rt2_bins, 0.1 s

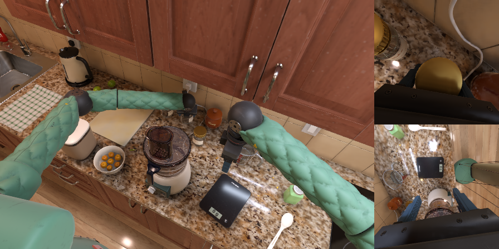R 564 -250 432, 0 0 -100, -100 1 0, 78. L 971 88 54, 36 14 -92, 37 -93 0, 73. Camera 150 -266 1092, 57 24 -79, 43 -90 3

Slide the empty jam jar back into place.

0 128 128 128 128 128 128 73 128 128 126 128 128 129 99
